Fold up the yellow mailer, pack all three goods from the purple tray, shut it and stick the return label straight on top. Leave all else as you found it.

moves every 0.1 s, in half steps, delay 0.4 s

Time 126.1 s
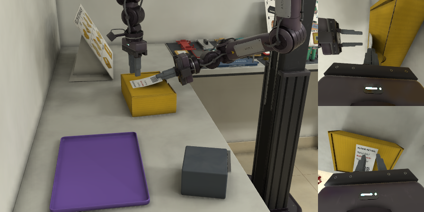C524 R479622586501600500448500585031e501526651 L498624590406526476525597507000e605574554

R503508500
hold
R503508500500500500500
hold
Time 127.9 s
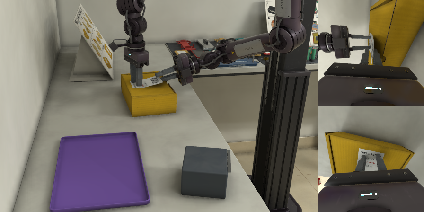C524 R479627585500600500448500585031e503529648 L498624590406526476525597507012e605574555

R507502503 L542486500500500497500e522496487
R512494504 L530488479501500494500e520498469
R529490507 L524486454502500489500e527496447
R548490510 L531480432505500482500e536490426
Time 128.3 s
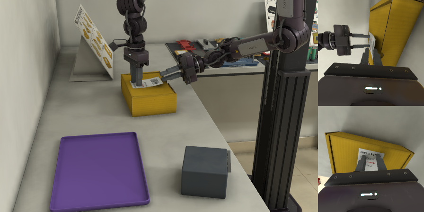C524 R479627585499600500448500585031e503529648 L505622592406526476525597507012e610573554

R550500512 L537476416506500481500
R529512507 L534474413505500482500
R509516503 L526472411503498483500
L519470409504498485500
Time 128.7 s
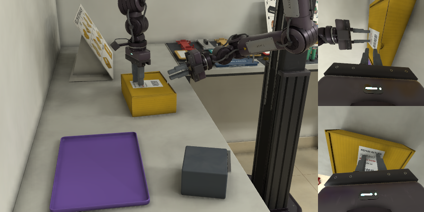C524 R483626586500600500448500585031e503530652 L511619585409533476532594508012e617572542

L518472410504500485500
L519472411504500485500
L516474425504500488500
L513480445501500492500
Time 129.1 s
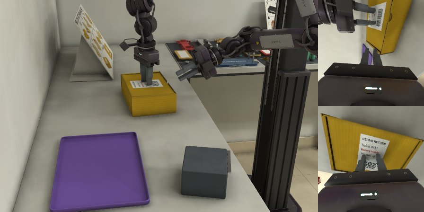C524 R488628587500600500448500585031e503531654 L518613565414546478545589512012e624565523

L507488468501500494500
L504494488
R507502503
R513492505
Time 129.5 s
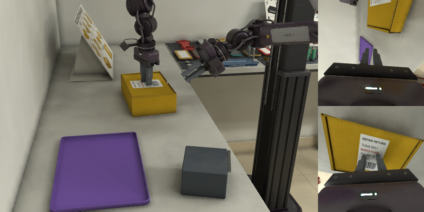C524 R488628587500600500448500585031e503531654 L522607547419556480554583514012e627555506

R530486508
R546490514e499498520
R548504513
R527514508
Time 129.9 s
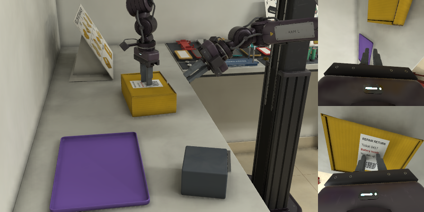C524 R489628587500600500448500585031e503531655 L522607544421557480555582515012e627553504

R511516505
hold
hold
hold
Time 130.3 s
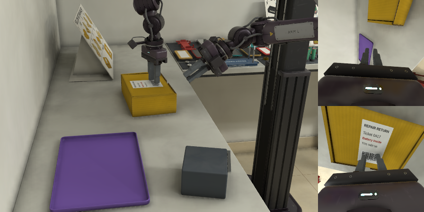C524 R497627589500600500448500585031e504532658 L523606544420557480555582515012e627553504

R501506502
hold
hold
hold
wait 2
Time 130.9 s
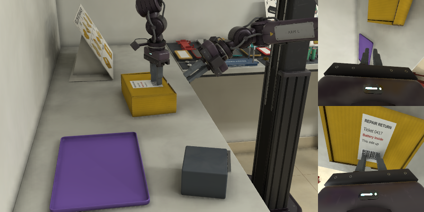C524 R498628590500600500448500585031e504532658 L523607544420557480555582515012e627553504

hold
hold
L500500503
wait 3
R502486503499500498529 L502498503500500500540
R501462509 L502498503500500500540
R496440529e483452531 L501498502500500500540
R496432557e479426551 L502498503500500500540
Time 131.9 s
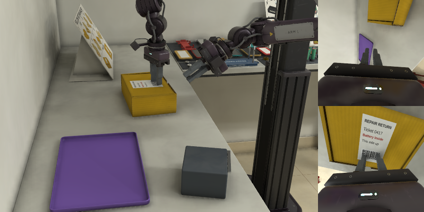C524 R498628590500600500448500585031e504532658 L522607544420557480555582515012e627554504

R494438582e491430575 L502498503500500500540
R494448599e508450592 L502500503498500501528
R493454605e517450595
R492456601e522442584
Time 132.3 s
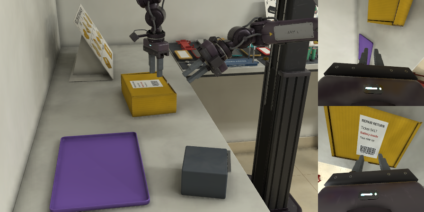C524 R497617596500600500448500585057e501523665 L522607544421557480555582515032e627554504

R493464578e523456564
R497476551
R501488526
hold
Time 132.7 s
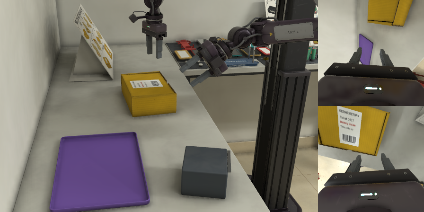C524 R495606618500600499448501585060e504510686 L522607545420557480555582514060e627554505

L502498499
hold
hold
R501498502
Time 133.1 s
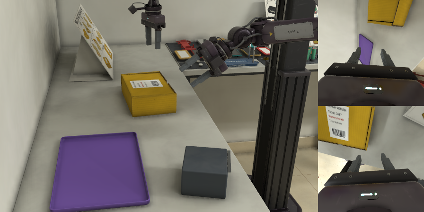C524 R494603625500600499448501585060e507507692 L522607545420557480555582514060e627554505

hold
hold
L504500499
hold
L503498500
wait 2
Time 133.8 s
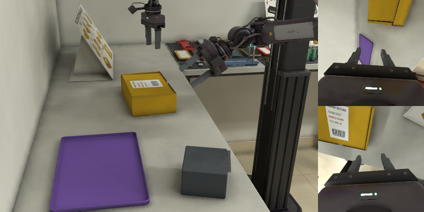C524 R494603625500600500448500585060e507507692 L522607545420557480555582514060e627553504

hold
hold
hold
hold
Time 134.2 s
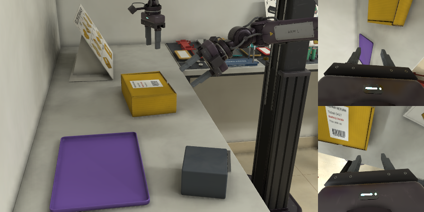C524 R494603625500600500448500585060e507507692 L523607545420557480555582514060e627553504

hold
hold
hold
hold
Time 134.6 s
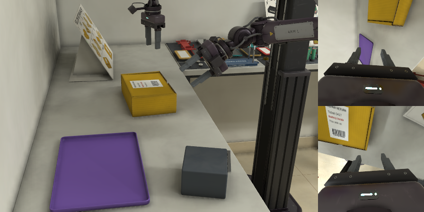C524 R494603625500600500448500585060e507507692 L522607545420557480555582514060e627553504

done
